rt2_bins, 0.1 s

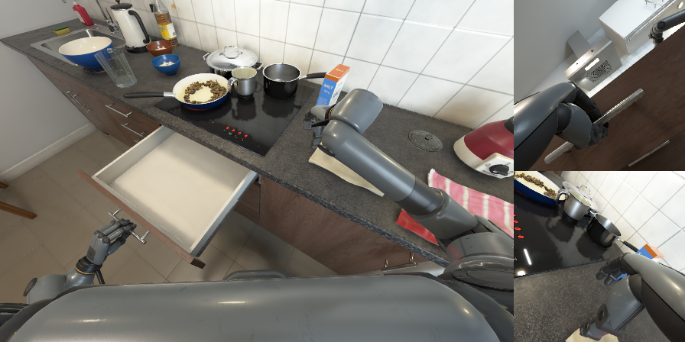R 546 -197 1000, 13 1 -99, 99 -1 13, 75, tips 17 1 123, 28 92 125, 6 93 124, -17 93 121. L 330 438 778, 79 -52 -33, -28 19 -94, 0, tips 16 -40 122, 24 -48 122, 6 -46 122, -13 -47 121. Base. Head -2 55. Camera 124 -3 1401, 57 -2 -82, -3 -100 0

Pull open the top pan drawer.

0 128 128 128 128 128 128 56 128 128 128 128 128 128 128 128 128 128 128 128 128 128 128 128 128 128 255 128 128 128 128 128 128 128 128 128 128 128 128 128 128 128 128 128
